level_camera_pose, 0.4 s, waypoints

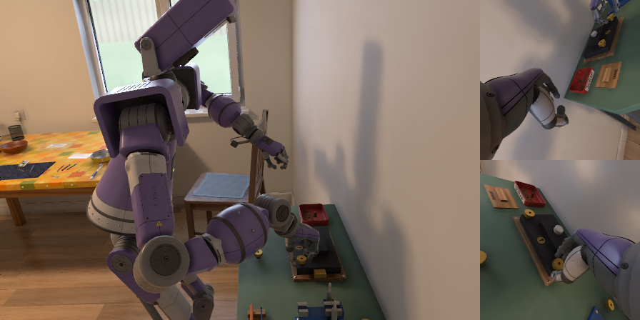R 130 627 782, 0 100 -2, 85 1 53, 31, tips 15 24 124, 24 70 125, 6 70 125, -10 41 63. L 118 549 1209, 34 94 6, -71 22 67, 10, tips 18 -29 107, 18 -64 108, 6 -44 74, -10 -41 66. Base. Camera 686, -2 38 92, 100 6 0
R532657445500600498585501553031t500500500i500500500m500500500r500500500 L529637552534594506429522567010t500500500i500500500m500500500r500500500 B500500500

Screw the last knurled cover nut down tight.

R533656445500600499513501599031i500499500r500500502 Lt500501500r500500499
